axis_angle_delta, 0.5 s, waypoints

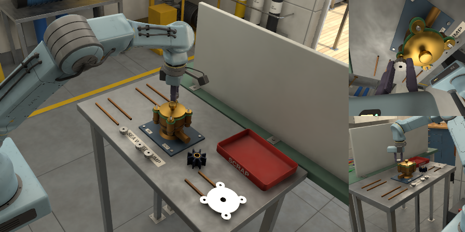R 608 -132 121, 0 0 -100, -79 -61 0, 24. Base. Camera 31 -811 717, 52 61 -60, 78 -63 4

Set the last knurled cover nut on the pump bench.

position: -0.3 0.0 1.4; rotation: 0.02 0.10 0.99 1.0; gripper: 1.5
